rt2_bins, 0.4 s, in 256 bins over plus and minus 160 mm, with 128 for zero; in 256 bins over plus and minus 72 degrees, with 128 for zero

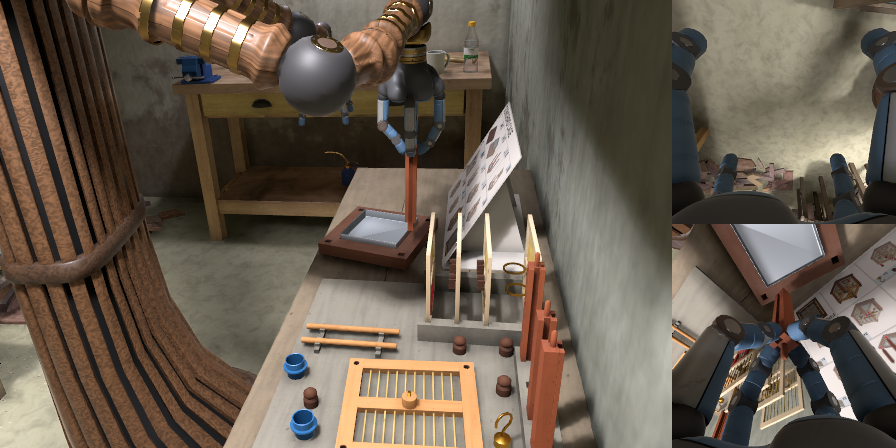R 634 70 267, -1 -1 -100, 100 -9 -1, 16, tips 0 -17 178, 18 0 178, 0 19 178, -17 0 178. L 366 939 106, 0 0 -100, 67 -74 0, 195, tips 0 110 179, 110 0 179, 0 -110 179, -110 0 179. Camera 584 -1123 673, -9 89 -44, 100 7 -7

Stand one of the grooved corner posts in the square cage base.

0 154 197 127 128 128 106 254 128 128 128 128 128 128 128 128 128 128 128 128 128 128 128 128 128 128 0 128 128 128 128 128 128 128 128 128 128 128 128
